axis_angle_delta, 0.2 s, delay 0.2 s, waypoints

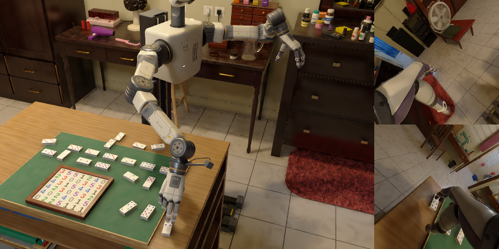R 588 -708 866, -12 -8 -99, 46 -89 2, 74, tips 15 2 124, 24 91 126, 6 91 125, -9 40 66, -21 39 60. L 569 214 1110, 0 0 -100, -100 0 0, 96, tips 15 12 123, 21 -106 124, 4 -106 125, -13 -107 122, -28 -104 102. Base. Camera 1151 -1399 1814, -50 67 -55, 80 60 2

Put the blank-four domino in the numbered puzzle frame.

right position: 0.8 -4.1 -0.7; rotation: 0.45 -0.89 0.02 16.7; gripper: 7.4; thumb: 0.0 0.0 0.0; index: -0.1 -0.1 0.0; middle: 0.0 0.0 0.0; ring: 0.0 0.0 0.0; little: 0.0 0.0 0.0
left position: 0.0 0.0 0.0
base: 0.0 0.0 0.0
